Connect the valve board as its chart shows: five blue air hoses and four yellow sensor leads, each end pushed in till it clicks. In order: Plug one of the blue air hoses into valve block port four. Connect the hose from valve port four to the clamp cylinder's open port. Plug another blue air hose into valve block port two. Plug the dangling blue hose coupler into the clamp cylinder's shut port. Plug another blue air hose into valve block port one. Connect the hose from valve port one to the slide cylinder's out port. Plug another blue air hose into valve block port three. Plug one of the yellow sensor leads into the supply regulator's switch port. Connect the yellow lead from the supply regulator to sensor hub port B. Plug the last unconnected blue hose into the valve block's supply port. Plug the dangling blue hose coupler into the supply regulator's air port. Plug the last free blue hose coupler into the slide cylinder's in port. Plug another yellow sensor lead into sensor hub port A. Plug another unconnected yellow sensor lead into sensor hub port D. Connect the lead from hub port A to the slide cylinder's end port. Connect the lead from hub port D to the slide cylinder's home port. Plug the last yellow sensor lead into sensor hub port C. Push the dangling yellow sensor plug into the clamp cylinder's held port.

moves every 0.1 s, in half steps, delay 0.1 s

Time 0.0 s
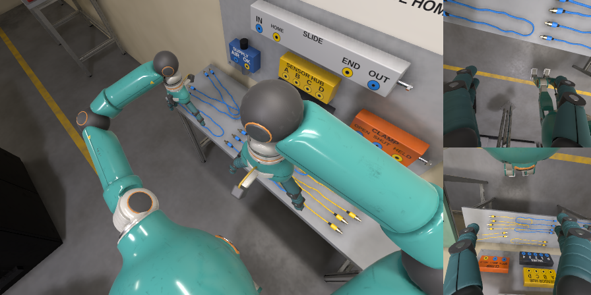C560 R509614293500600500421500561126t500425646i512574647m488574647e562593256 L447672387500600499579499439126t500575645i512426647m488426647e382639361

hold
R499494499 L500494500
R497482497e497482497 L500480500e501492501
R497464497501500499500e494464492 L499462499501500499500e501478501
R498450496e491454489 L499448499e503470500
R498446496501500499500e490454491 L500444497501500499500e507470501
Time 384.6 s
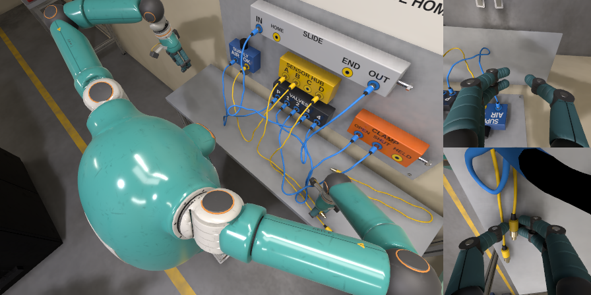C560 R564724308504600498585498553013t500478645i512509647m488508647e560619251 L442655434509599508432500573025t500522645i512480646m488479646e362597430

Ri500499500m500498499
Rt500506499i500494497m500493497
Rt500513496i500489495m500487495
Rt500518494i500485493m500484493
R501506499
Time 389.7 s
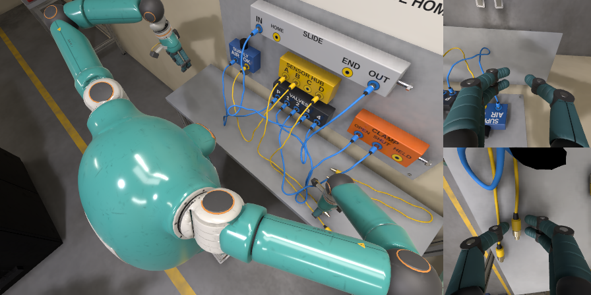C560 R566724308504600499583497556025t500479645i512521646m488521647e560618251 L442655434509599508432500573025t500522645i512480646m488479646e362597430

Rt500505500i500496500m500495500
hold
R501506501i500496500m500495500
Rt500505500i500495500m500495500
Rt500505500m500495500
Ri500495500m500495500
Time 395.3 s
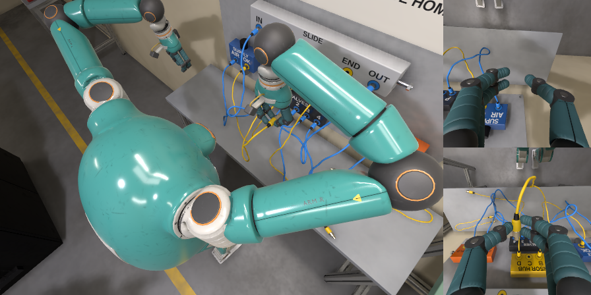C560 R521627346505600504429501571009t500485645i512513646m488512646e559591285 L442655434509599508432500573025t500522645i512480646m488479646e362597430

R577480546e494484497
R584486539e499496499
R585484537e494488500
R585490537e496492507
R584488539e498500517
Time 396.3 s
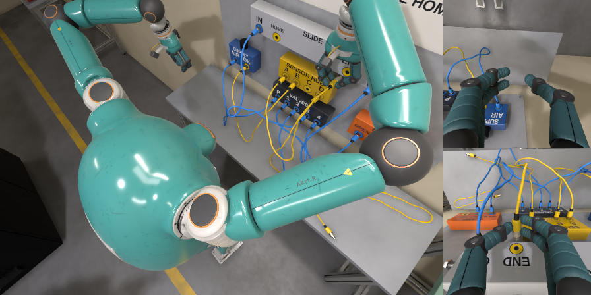C560 R562623367504600504429500571009t500485645i512513646m488512646e557590295 L442655434509599508432500573025t500522645i512480646m488479646e362597430

R512506511
R504504504
hold
hold
hold
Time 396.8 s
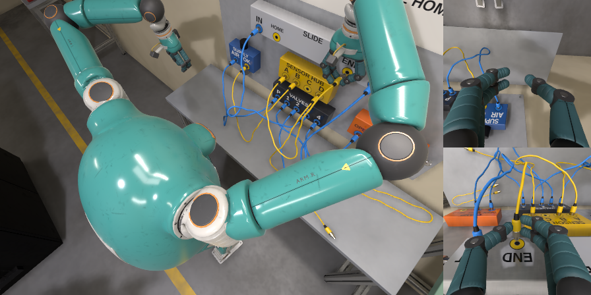C560 R564623368505600505430500571009t500485645i512513646m488512646e557591296 L442655434509599508432500573025t500522645i512480646m488479646e362597430

hold
R503498506500498500500
R506496508500496500500
R508498510
R509502508
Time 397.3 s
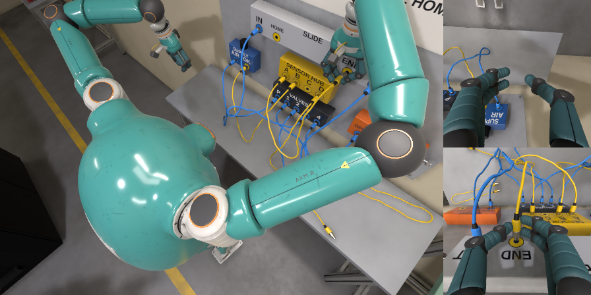C560 R565623370505600505428500570009t500485645i512513646m488512646e557591297 L442655434509599508431500573025t500522645i512480646m488479646e362597430

R507504507
R507504507
R507502507
R507502507
hold
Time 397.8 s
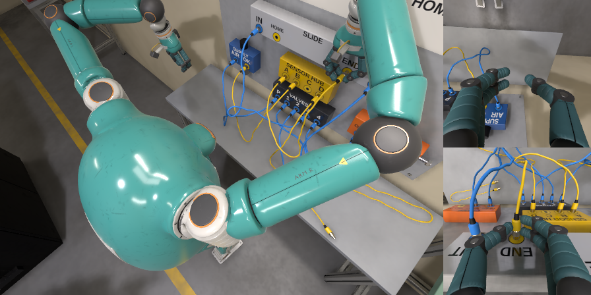C560 R567624371505600505428500570009t500485645i512513646m488511646e556591299 L442655434509599508432500573025t500522645i512480646m488479646e362597430

hold
hold
R506502505t500530483i500476487m500477488
R509502508t500532481i500474486m500475487
R513504512
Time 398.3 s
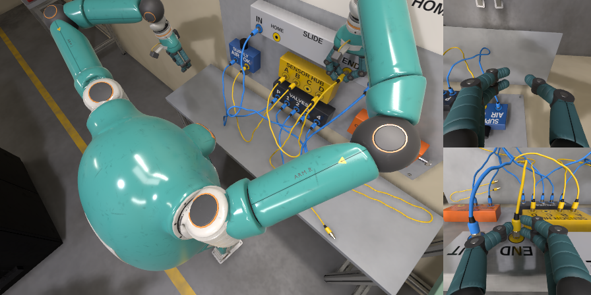C560 R567624372504600504428500570008t500486644i512513646m488511646e556592300 L442655434509599508432500573025t500522645i512480646m488479646e362597430

R516504515
R518506516i500473486
R518506516
R515506513t500532480i500474487
R516506515
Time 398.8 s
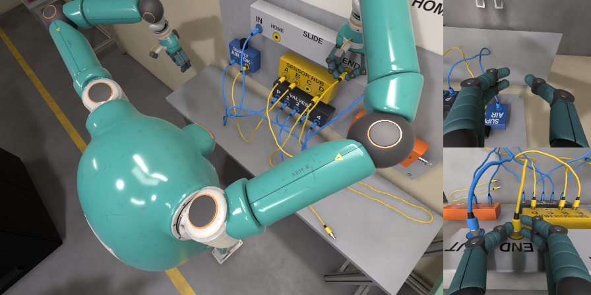C560 R569624373504600504428500569008t500486644i512513646m488511646e556592302 L442655433509599509432500573025t500522645i512480646m488479646e362597430

hold
R515506513
R509506508
R503504503
R500502500
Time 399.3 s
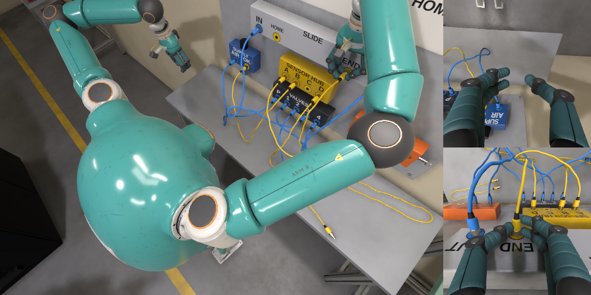C560 R568624373505600504428500570008t500487644i512513646m488511646e556592302 L442655434509599508431500573025t500522645i512480646m488479646e362597430

R497502497
R497502497
R496502499
hold
hold
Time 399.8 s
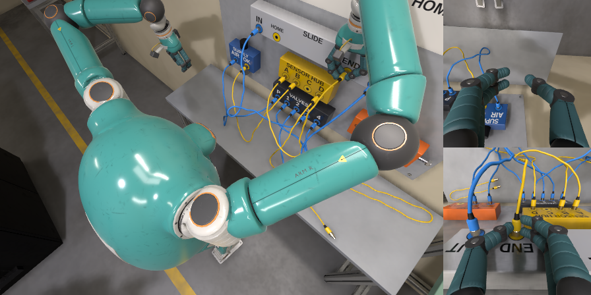C560 R568624373505600505428500570008t500487644i512513646m488511646e556592300 L442655434509599508432500573025t500522645i512480646m488479646e362597430

R499502499t500517492i500486494m500486494
R499500499t500499500i500499500m500499500
R488486489t500499500i500501500m500501500e497486492
R475470474500502500500t500498500i500503500m500503500e495468476
R465458452500510500500t500497500i500505500m500504500e495460455
R462462435499520501500t500495500i500506500m500508500e500472441
R465482425499528501500t500495500i500505500e504484428
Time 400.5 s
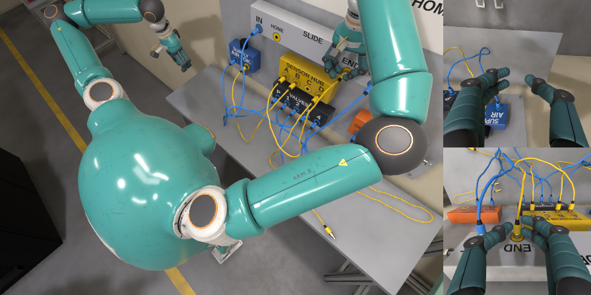C560 R562617365505600504432500573014t500483644i512516646m488514646e555585291 L442655434509599508432500573025t500522645i512480646m488479646e362597430

R474506419500534500500t500497501
R482526419500536503500t500498501m500503501
R489542423500536503500
R494552427500536503500
R495556431499536501500
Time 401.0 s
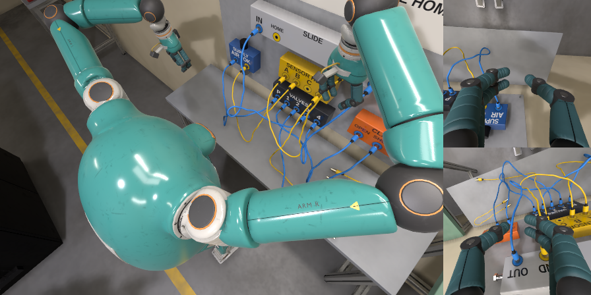C560 R556623344506600503458499591024t500479645i512520646m488521647e557587269 L442655434509599508432500573025t500522645i512480646m488479646e362597430

R498562436499536501500
R504566442500536503500
R507570444501536501500
R510572447500536500500
R510574450500536500500
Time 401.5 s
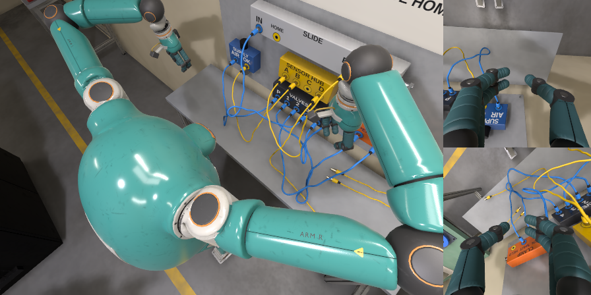C560 R557640328506600502492499600024t500479645i512520646m488521647e555594252 L442655434509599508432500573025t500522645i512480646m488479646e362597430

R512574451501536501500
R513574453501536501500
R513576453500534500500
R512576454500534500500
R512576454501536501500
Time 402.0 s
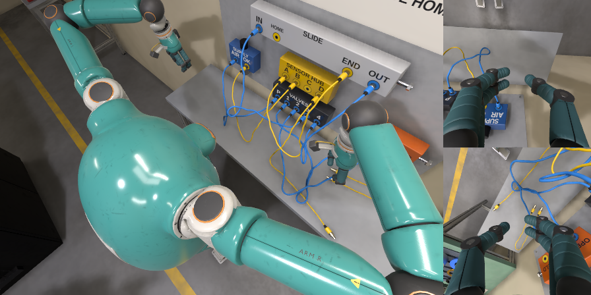C560 R560659316505600501522498598024t500479645i512520646m488521647e551598242 L442655434509599508432500573025t500522645i512480646m488479646e362597430

R513574455501536501500
R513576455500536500500
R512578454500536500500
R512576454501536499500
R512576457501536499500
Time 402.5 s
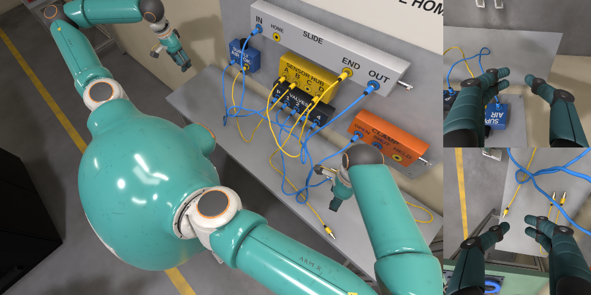C560 R563682302504600499556498583024t500479645i512520646m488521647e547602233 L442655434509599508432500573025t500522645i512480646m488479646e362597430

R512578457501536499500
R512580457503534500500
R512580460501532501500
R511580464500526500500
R509576470501518499500
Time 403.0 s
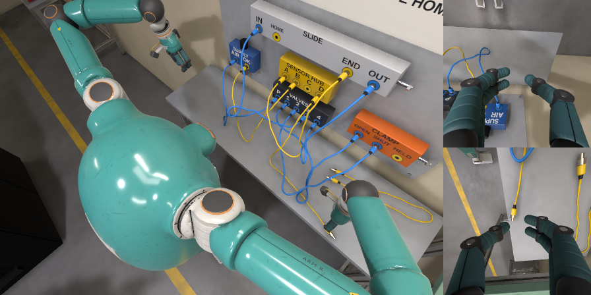C560 R567704291504600499580498560024t500479645i512520646m488521647e548606232 L442655434509599508432500573025t500522645i512480646m488479646e362597430

R505560480501508499500
R502542489e512510514
R503522494
R501506499
R497506497
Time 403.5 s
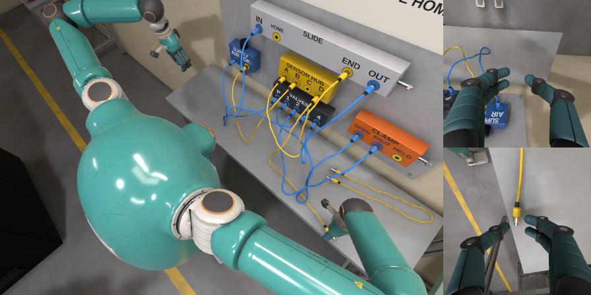C560 R568715287504600499583497556024t500479645i512520646m488521647e550608234 L442655434509599509432500573025t500522645i512480646m488479646e362596430

hold
hold
hold
R495512509500510500500
R491524516500516500500
R492530515500512500500
